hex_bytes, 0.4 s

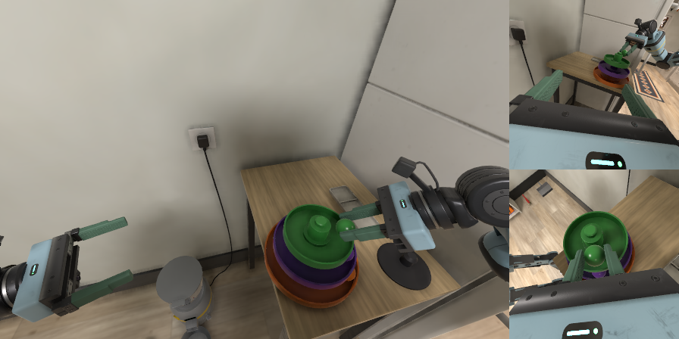R 188 342 231, -70 68 22, 30 0 95, 36. L -243 338 183, 86 7 50, 50 0 -86, 110. Base. Camera 499, 0 64 77, 100 0 0

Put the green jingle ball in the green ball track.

71F8048D78008008008D1800800800800800800000800800800
